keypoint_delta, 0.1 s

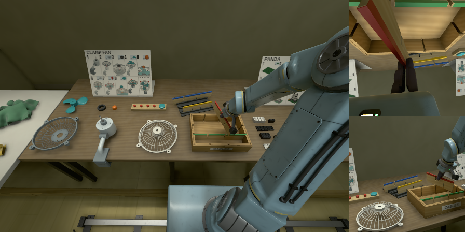R 246 541 462, -9 91 42, -97 1 -23, 4. Camera 674, 0 76 65, 100 0 0

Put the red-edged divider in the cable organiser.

R504509479512502496519501505
